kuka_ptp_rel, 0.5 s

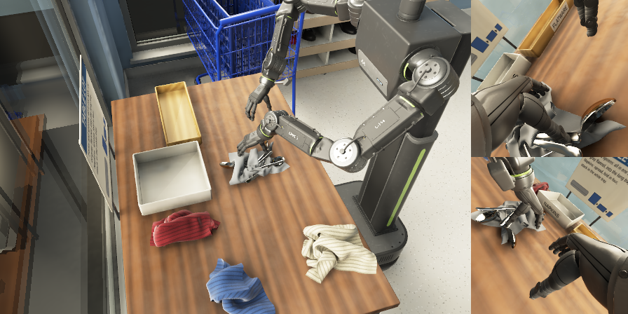R joints 71 66 -109 117 31 -31 66, 436 -202 878, -6 17 -98, 94 34 0, 78, tips 13 -6 104, 18 85 105, 3 85 105, -10 85 102, -23 84 88. L joints 47 11 -77 80 25 -62 49, 507 -61 824, -8 3 -100, -91 41 8, 81, tips 13 10 104, 18 -89 104, 3 -89 105, -11 -90 102, -24 -88 86. Torso joints 796. Base. Camera 789 919 1906, -14 -66 -74, -97 24 -3

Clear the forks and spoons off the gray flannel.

R: PTP_REL {A1 -0.03, A2 0.03, A3 0.01, A4 0.03, A5 -0.07, A6 -0.01, A7 0.04}
R: GRIP(78.3)
L: PTP_REL {A1 -0.13, A2 -2.79, A3 3.26, A4 -3.30, A5 0.63, A6 -7.68, A7 5.14}
L: GRIP(71.0)
